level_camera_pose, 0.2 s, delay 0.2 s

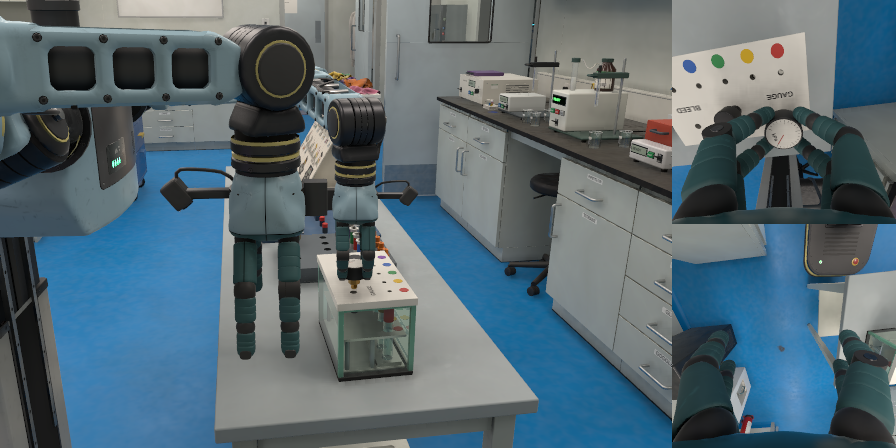R -61 261 532, 0 100 0, -6 0 100, 112, tips 19 -66 131, 19 66 131, -19 66 131, -19 -66 131. L 29 363 878, 0 100 0, 2 0 -100, 18, tips 19 17 130, 19 -17 130, -19 -17 130, -19 17 130. Base. Camera 540, 0 32 95, 100 0 0
R485565383500600500494500600112t500500500i500500500m500500500r500500500 L507591470500600500502500400018t500500500i500500500m500500500r500500500 B500500500

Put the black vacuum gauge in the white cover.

L507591470499600500503500400003t500494499i501510496m500510497r501489496
